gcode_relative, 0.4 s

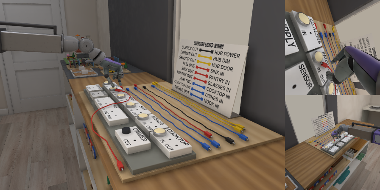R 830 -246 933, 7 -40 -91, 98 17 0, 12, tips 15 25 122, 15 69 123, 7 36 87, -9 32 79, -18 32 70. Base. Camera 359 -1220 1212, 51 80 -30, 84 -54 -1

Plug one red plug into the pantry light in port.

G91 G1 X-12.1 Y9.1 Z0.2 A0.0 B0.0 C0.0 S13.0
M100 (base) 10.5 -8.3 0.0
